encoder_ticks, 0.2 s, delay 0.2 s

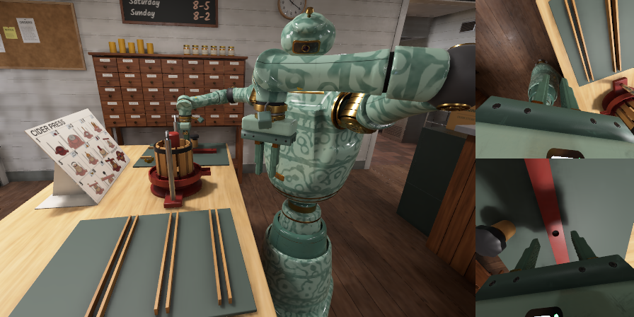R joints 123 101 -122 105 -128 101 0, 338 -553 63, -1 0 -100, 42 91 -1, 62. L joints 131 55 -109 119 -104 106 -121, 417 242 227, 0 0 -100, 53 -85 0, 22. Torso joints 297. Base. Camera 726 628 442, -48 -80 -36, -86 51 2
3444,3192,664,3243,597,3193,2045,62,3542,2672,803,3406,860,3257,674,22,297,0,0,2048

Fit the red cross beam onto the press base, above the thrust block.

3440,3190,654,3242,602,3172,2055,62,3542,2672,803,3406,860,3257,674,22,297,0,0,2048
